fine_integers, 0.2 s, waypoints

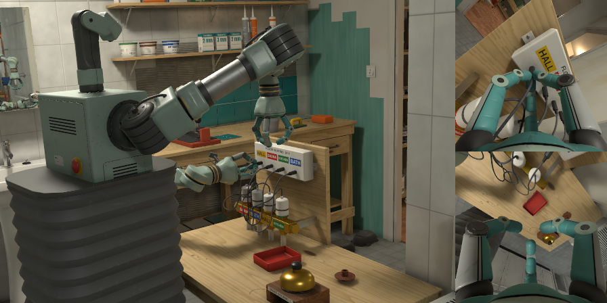R 494 -187 350, 0 0 -100, 0 -100 0, 33, tips 0 -24 133, 21 12 132, -21 12 133. L 628 27 232, 99 -16 1, -1 0 100, 2, tips 0 11 146, 7 -4 144, -7 -4 144. Base. Camera -637 -1254 662, 65 73 -20, 74 -67 -6
49438,-18662,35006,-31368,-7,62,3253,0,-2433,13270,2073,1246,13228,-2106,1209,13276,62762,2723,23230,12762,10771,10938,166,0,1104,14560,660,-394,14436,-656,-416,14449,0,0,0

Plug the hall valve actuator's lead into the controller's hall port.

49455,-18653,34998,-31442,-16,-75,3228,0,-2434,13227,2080,1259,13221,-2079,1178,13260,64013,2535,23329,12878,10804,10802,0,0,-107,13957,-546,308,13623,654,390,13533,45,50,0
